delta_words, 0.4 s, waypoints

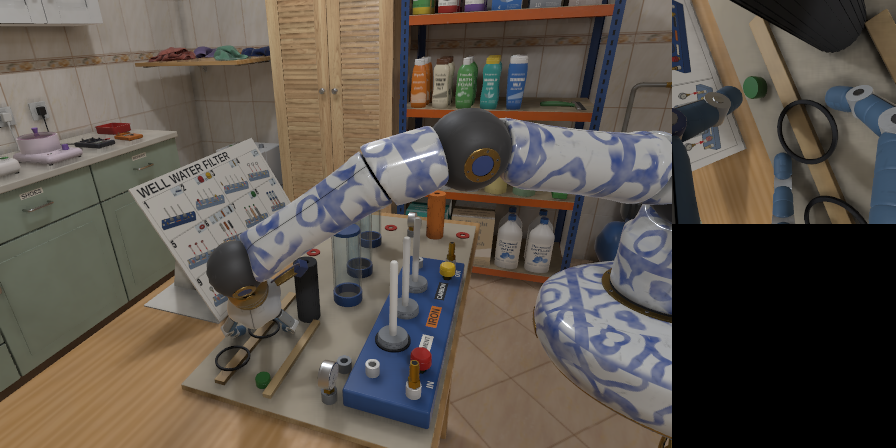R -153 467 641, -4 77 64, 6 64 -76, 76, tips 0 -46 147, 40 23 146, -41 22 146. Base. Camera 1308, -2 41 91, 100 4 0

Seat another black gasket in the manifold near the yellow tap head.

R down 1 away 1 tipaway 0 close 15t500508499i493497500m508497500 B500500500
